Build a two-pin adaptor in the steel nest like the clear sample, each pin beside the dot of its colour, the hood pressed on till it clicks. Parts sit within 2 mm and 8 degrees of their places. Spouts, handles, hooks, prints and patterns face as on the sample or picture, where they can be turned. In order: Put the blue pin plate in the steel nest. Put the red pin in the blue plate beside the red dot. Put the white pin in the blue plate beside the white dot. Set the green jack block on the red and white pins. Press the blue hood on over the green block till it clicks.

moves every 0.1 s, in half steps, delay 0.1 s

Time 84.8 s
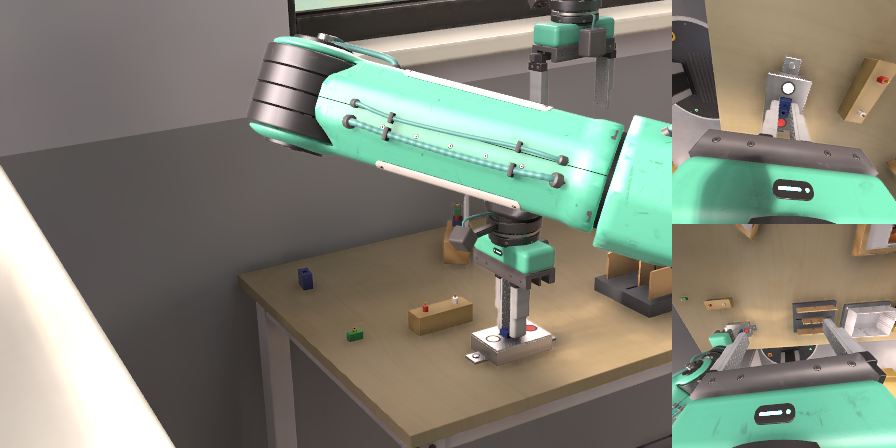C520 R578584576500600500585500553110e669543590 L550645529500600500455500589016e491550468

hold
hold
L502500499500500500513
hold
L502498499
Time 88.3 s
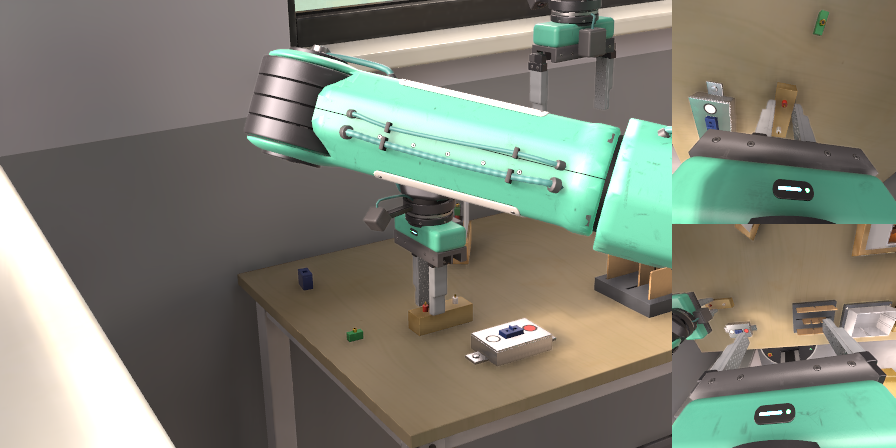C520 R578584576500600500585500553110e669543590 L525644547500600500455500589026e490553468

L502498499500500500495
hold
L502498499500500500495
hold
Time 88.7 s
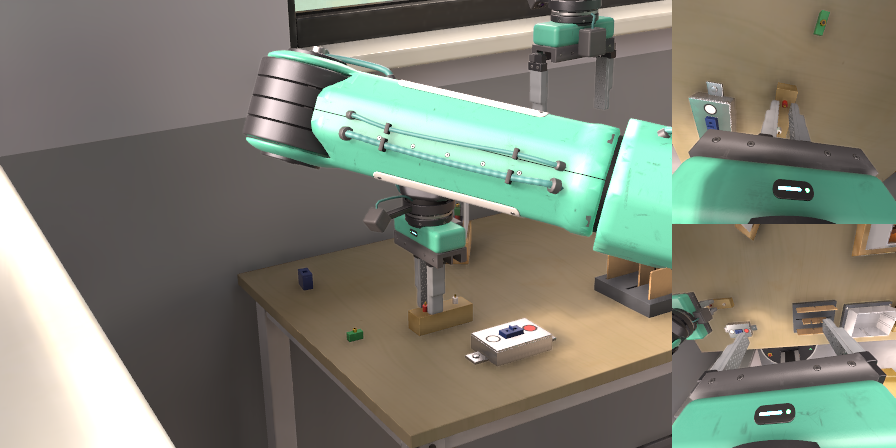C520 R578584576500600500585500553110e669543590 L525644547500600500455500589016e490553468

L502498499500500500497
hold
L502498499500500500497
hold
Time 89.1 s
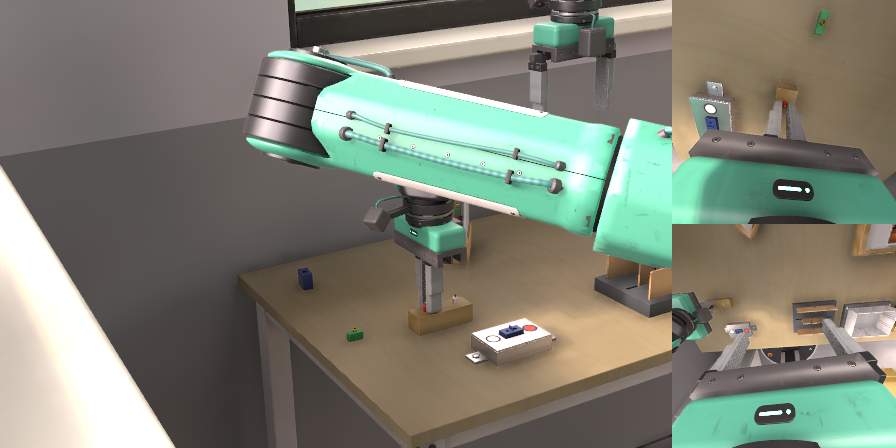C520 R578584576500600500585500553110e669543590 L525644547500600500455500589008e490553468

hold
hold
L502482499
L501464498
L501454498
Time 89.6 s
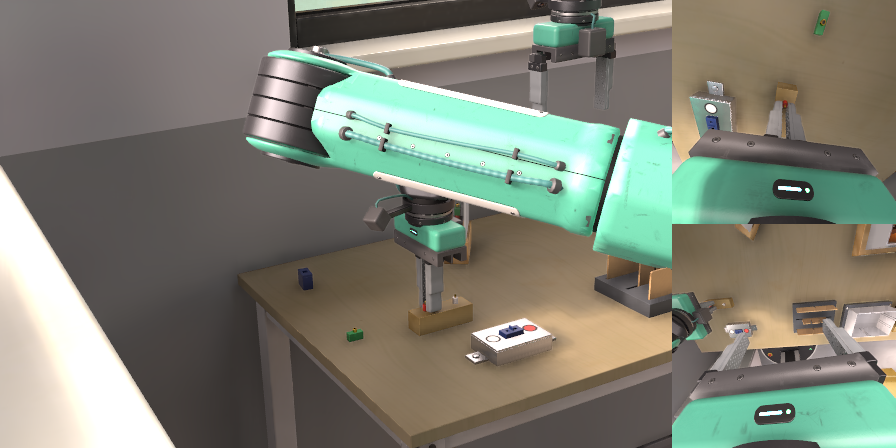C520 R578585576500600500585500553110e669543590 L525643547500600500455500589007e490553467

L507454496
L530460482e505474496
L555472467
L574484455
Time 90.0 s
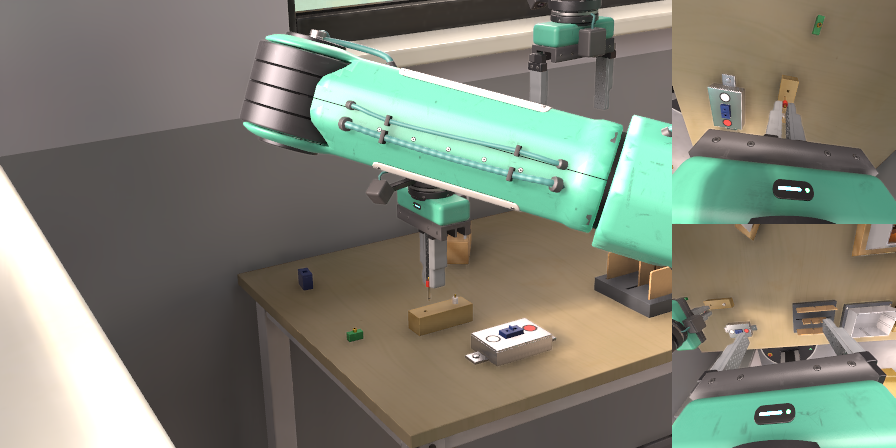C520 R578585576500600500585500553110e669543590 L528634546500600500455500589007e490548465

L585496449
L580500453e508488514
L569502458e512488517
L551504470500502500500
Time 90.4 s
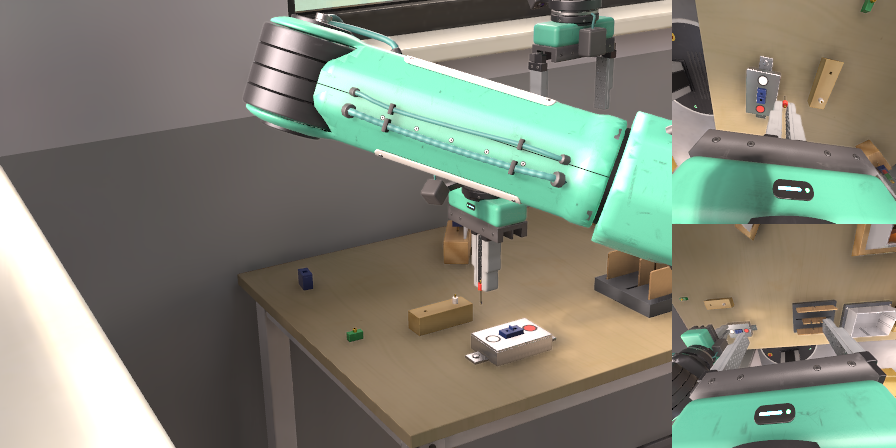C520 R578584576500600500585500553110e669543590 L545632536500600500455500589007e491544465

L533510479
L519514488
L510518493
L505514496
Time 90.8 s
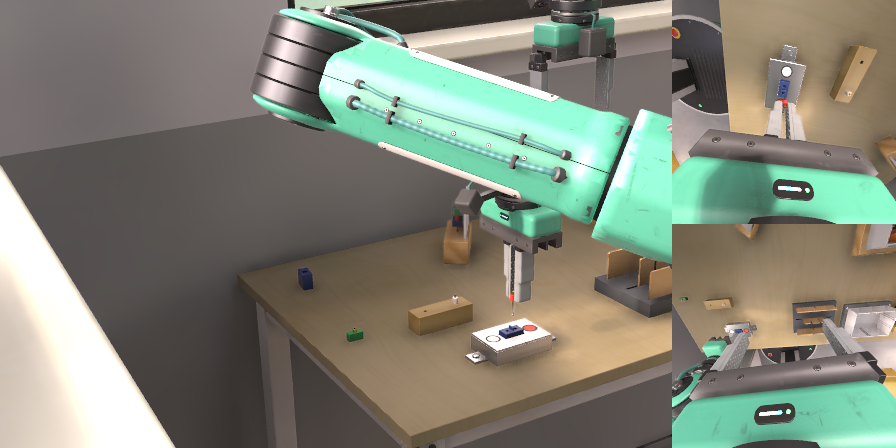C520 R578584576500600500585500553110e669543590 L553634531500600500456500590007e493544468

L503508497
hold
hold
hold
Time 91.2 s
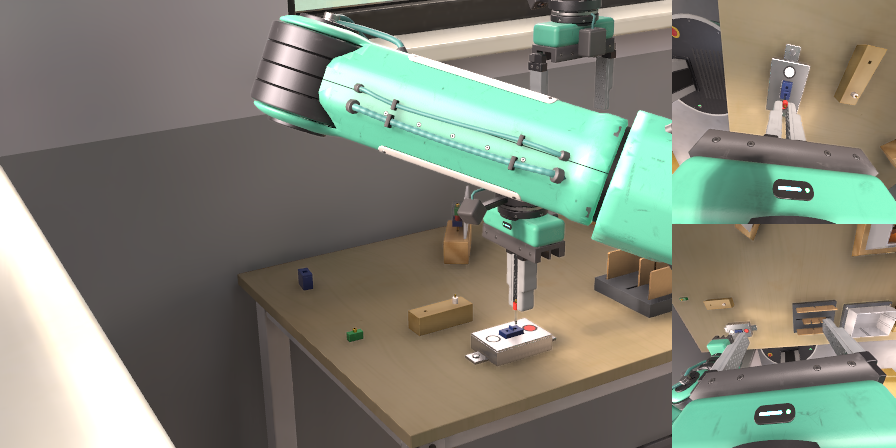C520 R578584576500600500585500553110e669543590 L553637530500600500456500590007e493545469

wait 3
L500502500
L501504502
L502506499
L502506499
L502508499
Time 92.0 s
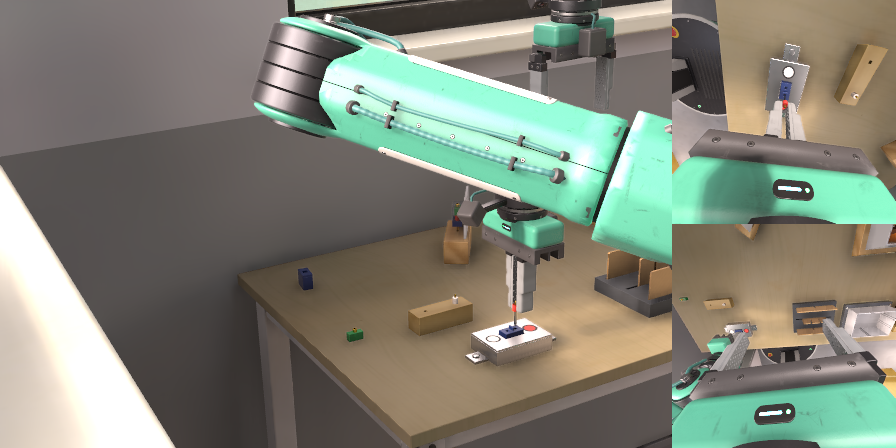C520 R578584576500600500585500553110e669543590 L553638531500600500456500590007e493546469

L502506499
L501504498
hold
hold
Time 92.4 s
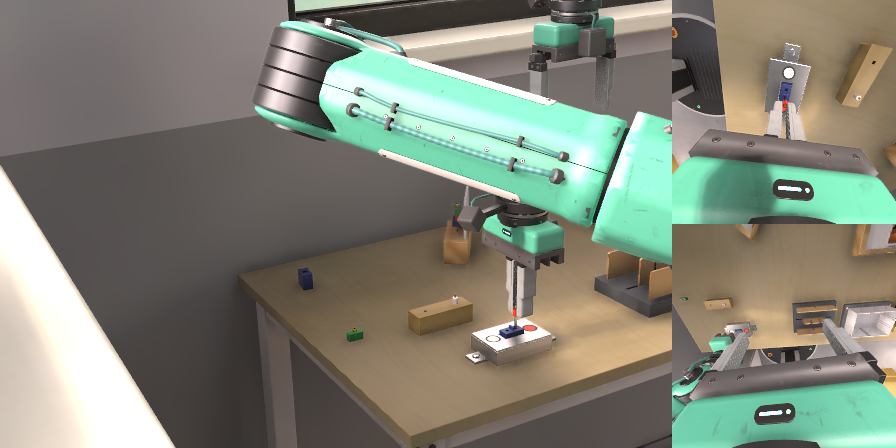C520 R578584576500600500585500553110e669543590 L553640531500600500456500590007e493547470

hold
L502504499
L502512499
L500516500
L500516500
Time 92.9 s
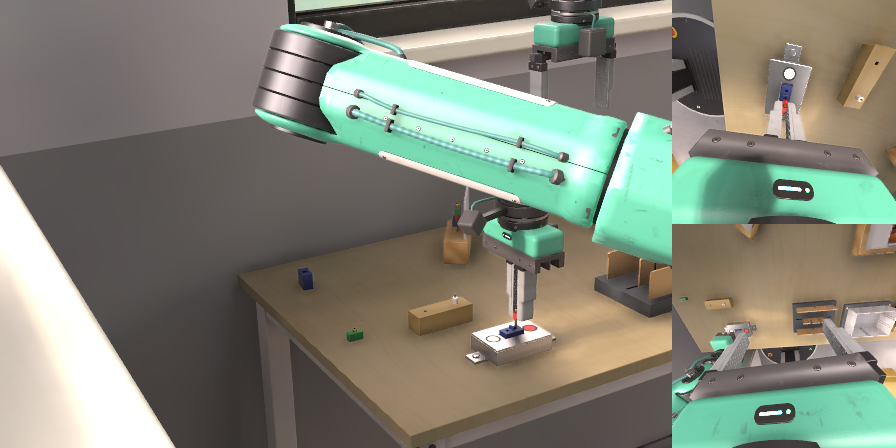C520 R578584576500600500585500553110e669543590 L553641531500600500456500590007e493548470

L501512498
L501508498
hold
hold
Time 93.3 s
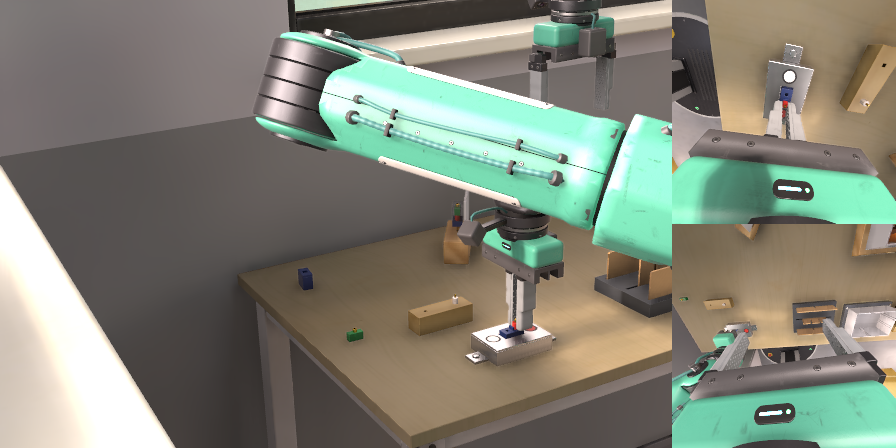C520 R578584576500600500585500553110e669543590 L553644531500600500456500590007e492550471

L502500499500500500513
hold
hold
hold
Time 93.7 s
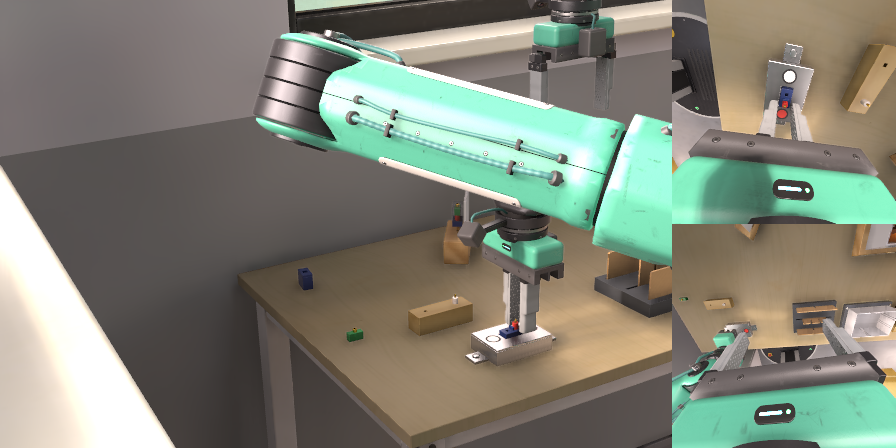C520 R578584576500600500585500553110e669543590 L553644531500600500456500590020e492550471

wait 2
L501480498e504486499
L498464501
L484458517
L465464536500500500503
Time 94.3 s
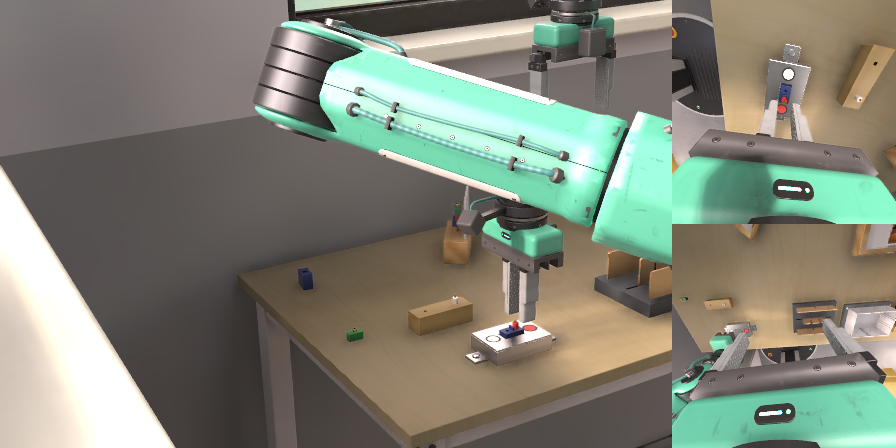C520 R578584576500600500585500553110e669543590 L553639531500600500456500590020e493547470

L447482554
L438500563500498500503e505512515
L441508560e506512519
L451506551
